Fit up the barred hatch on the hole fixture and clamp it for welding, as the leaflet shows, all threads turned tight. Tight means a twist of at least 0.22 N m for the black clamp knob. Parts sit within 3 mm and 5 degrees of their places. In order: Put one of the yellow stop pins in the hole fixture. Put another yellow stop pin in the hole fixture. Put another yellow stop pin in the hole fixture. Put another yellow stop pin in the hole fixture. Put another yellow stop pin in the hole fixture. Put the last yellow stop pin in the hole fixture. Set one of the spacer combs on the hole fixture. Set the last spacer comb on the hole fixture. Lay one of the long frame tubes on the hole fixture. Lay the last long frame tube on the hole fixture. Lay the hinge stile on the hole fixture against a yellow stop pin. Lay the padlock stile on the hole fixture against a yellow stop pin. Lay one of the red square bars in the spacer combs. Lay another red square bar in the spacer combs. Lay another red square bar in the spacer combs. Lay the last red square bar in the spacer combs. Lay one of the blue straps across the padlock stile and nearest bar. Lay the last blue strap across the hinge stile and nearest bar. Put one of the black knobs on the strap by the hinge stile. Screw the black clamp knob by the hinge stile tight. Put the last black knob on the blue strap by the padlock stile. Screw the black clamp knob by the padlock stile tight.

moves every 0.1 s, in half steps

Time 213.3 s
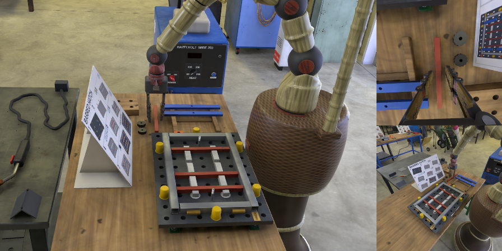C531 R481727634501600500401500489036e546574626

R503510500
hold
hold
R502496499500500500464
hold
hold
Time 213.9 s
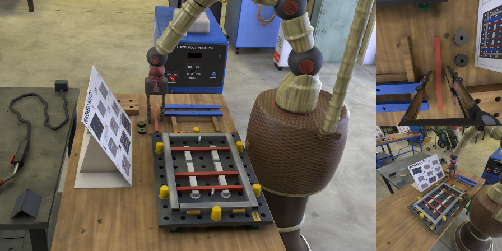C531 R481727634500600500401500489036e546575626

hold
hold
hold
hold
hold
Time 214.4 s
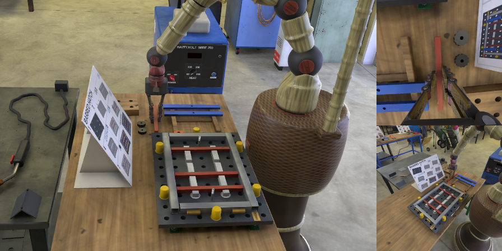C531 R481727634500600500401500489016e546575626

hold
hold
hold
Re489498498
hold
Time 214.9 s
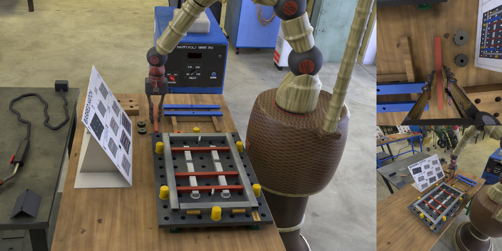C531 R481728634500600500401500489016e545575626

R503496500
hold
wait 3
R504496499
hold
hold
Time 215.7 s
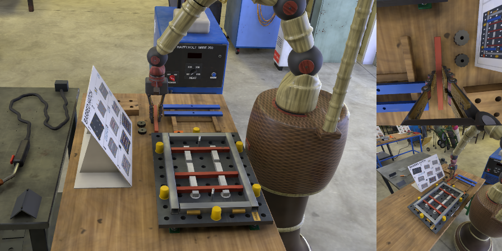C531 R481727635500600500401500489016e546575626

hold
hold
R502490499
R502482499
R502458499
R502432496501498502500
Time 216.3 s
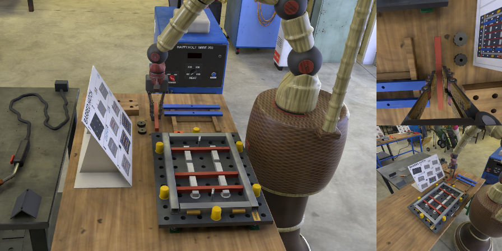C531 R481722634500600500401500489016e547572626

R502406486501492502500
R506400471500486500500
R506414449500476500500
R510440431500468497500
R512468423500462497500
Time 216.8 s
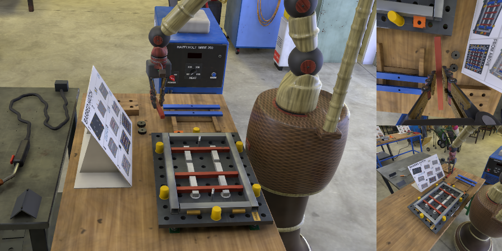C531 R483702622500600500405500468016e559560619

R511484421499462498500
R515492424498462501500
R520494425498462501500
R526494425498462501500
R531494426499462498500
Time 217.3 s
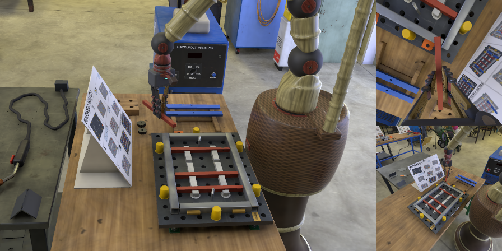C531 R488702601500600500423500436016e562557609

R534496427499462498500
R537496427498462501500
R542494428498462501500
R548494429499462498500
R552494431499462498500
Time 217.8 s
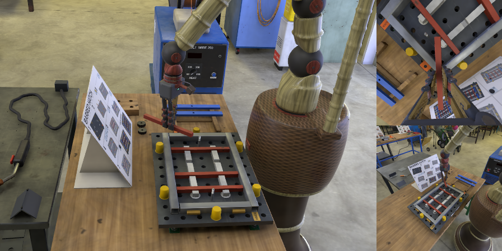C531 R500702580500600501451501413016e568555600

R555494432497462500500
R561496435497462500500
R566494434500462500500
R570494433500462500500
R572494432499464498500
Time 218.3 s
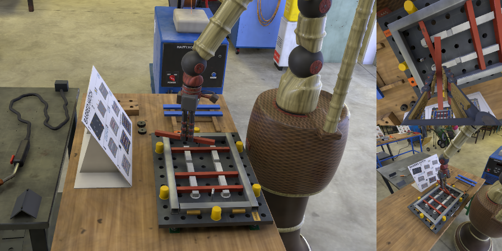C531 R517702561499600501485501401016e577552592

R574498435499464498500
R572502439497464500500
R562510449497470500500
R547514462499478498500
R525512480499488498500
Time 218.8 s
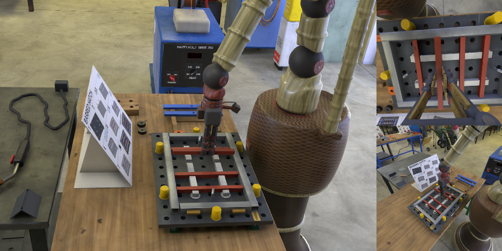C531 R533705547500600501512501401016e584552585

R508508494
hold
hold
hold
hold
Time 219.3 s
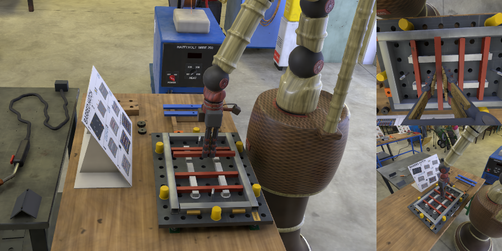C531 R533706547500600500512500401016e583552585

hold
hold
R500496503
R499496506
hold
hold
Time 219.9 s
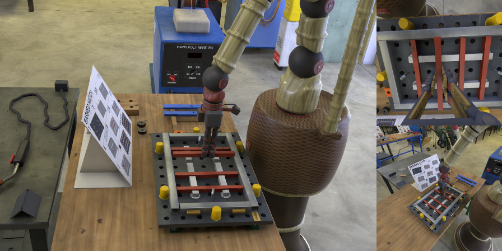C531 R533707547500600500512500401016e583553585

hold
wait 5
R501496502
R501500502498500501500
R502506503
R504512502498500501500
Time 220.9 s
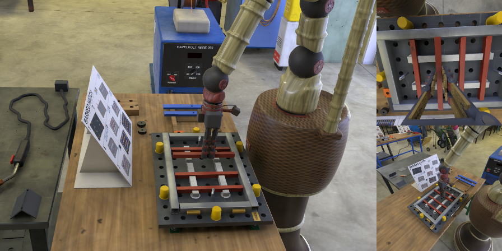C531 R533708547500600500512500401016e582553584

R503518500
R501520502
R501518502
R501514502
R502508503
